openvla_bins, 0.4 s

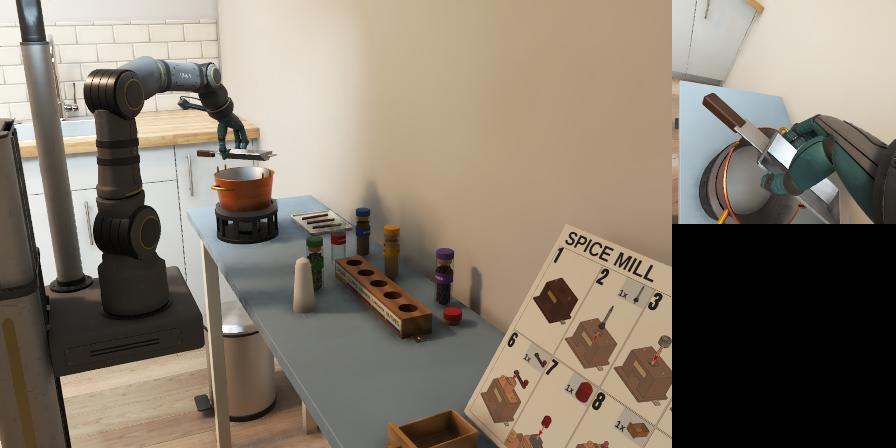R -260 -176 1614, -2 97 26, 53 -21 82, 36, tips 12 12 104, 19 63 105, 3 59 105. Base. Camera 547, -1 -95 -31

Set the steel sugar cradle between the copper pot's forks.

125 129 134 128 128 127 67 129 128 128 128 128 128 128 128 128 128 128 128
